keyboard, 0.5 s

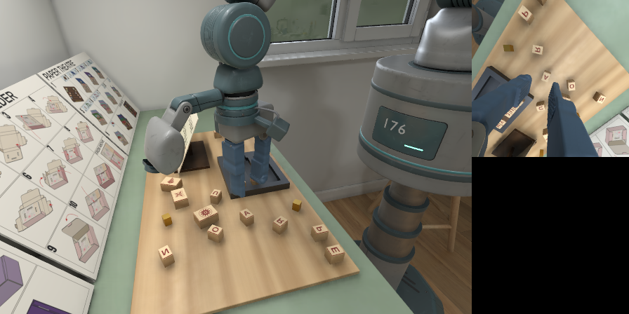R -3 277 363, 0 100 -1, -79 0 -61, 34. Base. Camera 381, -2 51 86, 100 4 0

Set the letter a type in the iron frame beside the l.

> d16 f2 q43
